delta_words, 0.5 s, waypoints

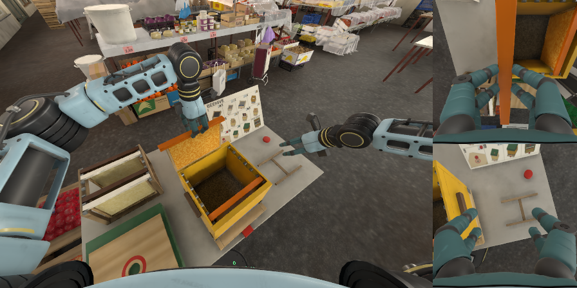R 310 442 359, -17 86 48, 94 0 34, 84, tips 19 -50 131, 19 50 131, -19 50 131, -19 -50 131. L -75 356 361, -1 100 0, 58 0 -81, 15, tips 19 16 130, 19 -15 130, -19 -15 130, -19 16 130. Base. Head 0 50. Camera 1519, 0 77 64, 100 0 0

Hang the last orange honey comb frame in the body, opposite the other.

R near 1 open 1t500500500i500500500m500501499r500499500 L right 47 up 2 near 12 tipaway 0 close 15t500472485i500542468m500542468r500458469 B500500500
